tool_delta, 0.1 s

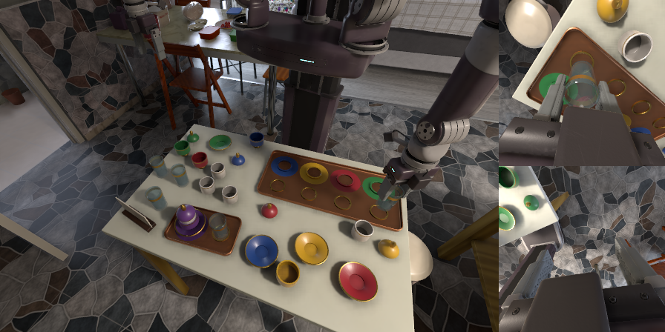R -366 334 867, 0 100 0, -83 0 56, 94. L 368 526 364, 0 100 1, -99 0 -13, 46. Base. Camera 1433, -3 74 67, 100 4 0

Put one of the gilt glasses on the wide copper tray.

R500500500500500500500 L500500505500500500490 B500500500
